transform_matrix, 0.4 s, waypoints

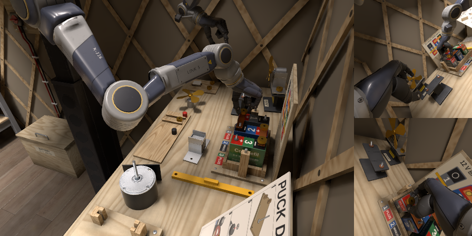R 520 66 133, -1 0 -100, 84 55 -1, 9, tips 15 29 124, 16 63 125, 6 44 66, -9 40 59, -21 40 54. L 364 346 260, 48 -21 -85, -78 35 -52, 31, tips 15 -15 125, 15 -78 125, 6 -43 74, -10 -41 66, -22 -39 59. Base. Camera 579 -625 574, -34 75 -57, 92 38 -5
right matrix: -0.550 0.835 -0.011 0.520 0.835 0.550 0.002 0.066 0.007 -0.009 -1.000 0.133; gripper: 0.009; thumb: 0.015 0.029 0.124; index: 0.016 0.063 0.125; middle: 0.006 0.044 0.066; ring: -0.009 0.040 0.059; little: -0.021 0.040 0.054
left matrix: -0.404 -0.780 0.477 0.364 -0.915 0.346 -0.210 0.346 -0.001 -0.521 -0.853 0.260; gripper: 0.031; thumb: 0.015 -0.015 0.125; index: 0.015 -0.078 0.125; middle: 0.006 -0.043 0.074; ring: -0.010 -0.041 0.066; little: -0.022 -0.039 0.059
base: 0.000 0.000 0.000

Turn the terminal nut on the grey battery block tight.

right matrix: 0.287 0.958 -0.012 0.520 0.958 -0.287 0.000 0.066 -0.003 -0.011 -1.000 0.132; gripper: 0.000; thumb: 0.016 0.040 0.121; index: 0.017 0.050 0.122; middle: 0.006 0.045 0.063; ring: -0.010 0.042 0.056; little: -0.021 0.042 0.051
left matrix: -0.404 -0.780 0.478 0.364 -0.915 0.346 -0.209 0.346 -0.002 -0.522 -0.853 0.260; gripper: 0.030; middle: 0.006 -0.044 0.074; ring: -0.010 -0.041 0.065; little: -0.021 -0.039 0.059
